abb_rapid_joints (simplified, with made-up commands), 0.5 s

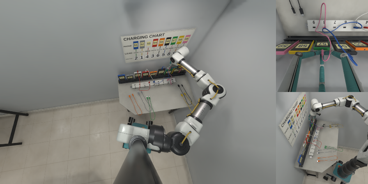R joints 93 37 -99 84 87 -73 -32, 721 -200 158, 19 7 -98, 16 98 10, 2, tips 0 -8 199, 6 8 199, -4 2 198. Torso joints 431. Base. Camera 38 3 1081, 35 8 -93, 20 -98 0
MoveAbsJ [92.8,36.9,-98.5,84.3,86.6,-73.0,-31.7], v10, fine, tool0;
g_MoveTo 1.9;
Set_thumb [0.0,-8.3,199.3];
Set_index [5.5,7.7,199.5];
Set_middle [-3.8,1.9,198.1];
Set_torso [431.5];
Set_base [0.0,0.0,0.0];

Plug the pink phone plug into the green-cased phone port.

MoveAbsJ [92.7,37.3,-98.6,85.0,86.4,-72.8,-31.4], v10, fine, tool0;
g_MoveTo 0.0;
Set_thumb [0.0,0.2,196.5];
Set_index [-3.0,-1.6,195.7];
Set_middle [2.1,-1.0,196.1];
Set_base [0.0,0.1,0.0];
